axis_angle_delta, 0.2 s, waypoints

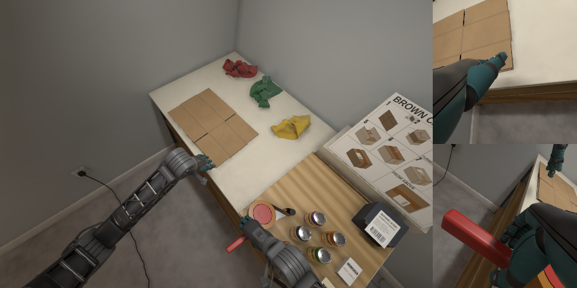R 249 -108 845, -1 0 -100, 68 73 -1, 46, tips 15 16 124, 21 77 126, 4 77 126, -13 77 122. L 416 123 906, -33 9 -94, -91 26 34, 28, tips 55 -104 74, 26 -141 100, 5 -153 102, -17 -145 97. Base. Head 10 62. Camera 223 11 1598, 46 8 -88, 17 -98 0

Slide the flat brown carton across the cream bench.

right position: 0.0 0.0 3.3; rotation: 0.33 0.26 0.91 0.9; gripper: 4.7; thumb: 0.0 0.0 0.0; index: 0.0 0.0 0.0; middle: 0.0 0.0 0.0; ring: 0.0 0.1 0.0
left position: 0.0 0.0 0.0; gripper: 2.8; thumb: 0.0 0.0 0.1; index: 0.0 -0.3 -0.4; middle: 0.0 0.0 0.0
base: 0.0 0.0 0.0
